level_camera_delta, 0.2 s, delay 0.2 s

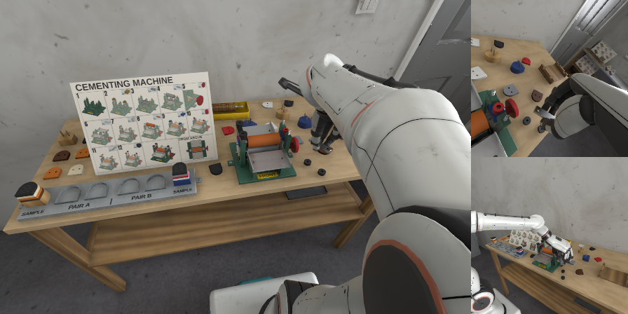R 269 469 518, -1 100 1, 79 0 62, 13, tips 22 49 176, 34 83 178, 9 84 178, -14 58 84, -30 58 76. Base. Head -10 46. Camera 588, 0 72 70, 100 0 0

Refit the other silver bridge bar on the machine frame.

R441441532499533501487t502514496i499493498m499493497r499501496l500501496 B500500500 E501500
